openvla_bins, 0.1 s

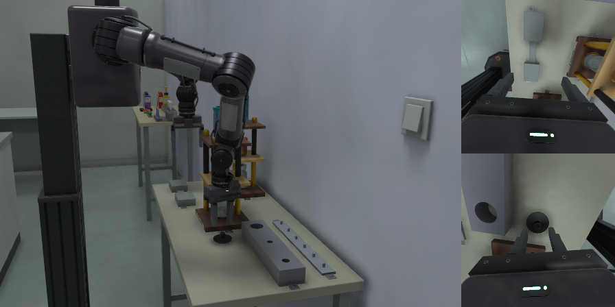R -28 215 1386, -1 97 23, -86 11 -50, 43. L -176 -35 1769, -1 97 23, 96 -6 26, 101. Base. Camera 602, 1 -97 -23

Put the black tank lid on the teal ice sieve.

128 131 128 128 128 128 101 128 128 128 128 128 128 233 128 128 128
